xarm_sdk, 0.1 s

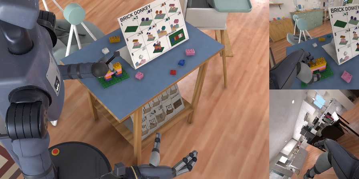R 492 -322 1153, 60 80 7, 80 -60 -5, 96, tips 15 -12 123, 21 106 124, 4 106 125, -13 107 122, -28 104 102. L 326 340 815, 47 24 -85, 42 -91 -3, 24, tips 15 -19 124, 17 -73 125, 6 -43 74, -10 -41 66, -21 -39 60. Base. Camera 330 -738 1936, 6 63 -77, 99 -11 -1
right.set_servo_cartesian([491.5, -321.7, 1153.5, -32.3, -85.0, -94.6])
right.set_gripper_position(850)
right.move_thumb(14.9, -12.0, 123.1)
right.move_index(21.1, 105.6, 124.2)
right.move_middle(3.9, 106.3, 125.3)
right.move_ring(-12.5, 106.7, 121.6)
right.move_little(-28.1, 104.4, 102.2)
left.set_servo_cartesian([325.9, 340.1, 815.0, -178.3, -31.6, 24.1])
left.set_gripper_position(216)
left.move_thumb(15.5, -18.6, 124.1)
left.move_index(17.2, -72.7, 124.7)
left.move_middle(5.9, -43.2, 73.9)
left.move_ring(-10.3, -40.7, 65.9)
left.move_little(-21.1, -38.9, 59.8)
base.move(0.0, 0.0, 0.0)

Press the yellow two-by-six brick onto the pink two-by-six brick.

right.set_servo_cartesian([490.5, -322.8, 1151.6, -32.1, -85.0, -94.8])
left.set_servo_cartesian([327.9, 339.5, 789.8, -180.3, -30.0, 24.7])
left.set_gripper_position(226)
left.move_thumb(15.4, -18.7, 124.1)
left.move_index(13.2, -76.7, 125.7)
left.move_middle(5.8, -43.5, 73.6)
left.move_ring(-10.4, -40.7, 66.2)
left.move_little(-20.8, -38.9, 59.7)
base.move(0.1, 0.0, 0.0)
